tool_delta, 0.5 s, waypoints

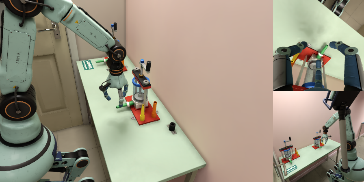R -70 606 733, 2 100 1, -38 -1 93, 70, tips 0 -43 147, 37 21 147, -37 22 146. Base. Camera 741, 2 60 80, 100 -3 0

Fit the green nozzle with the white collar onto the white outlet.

R525451445501501501501t500500500i500500500m500500500 B500500500
